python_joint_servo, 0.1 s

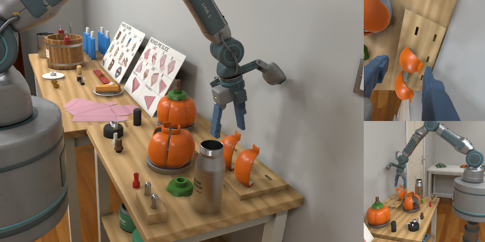R joints -1 48 95 4 19 83, 688 12 161, 29 3 -96, 95 6 29, 75. Torso joints 312. Base. Camera 129 -902 622, 34 85 -40, 93 -35 5
arm.servo_j([-0.009, 0.841, 1.666, 0.073, 0.337, 1.448])
arm.gripper.move(0.075)
torso.move(0.312)
base.move(0.000, 0.000, 0.000)

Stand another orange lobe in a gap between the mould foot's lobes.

arm.servo_j([-0.011, 0.886, 1.650, 0.078, 0.309, 1.445])
arm.gripper.move(0.037)
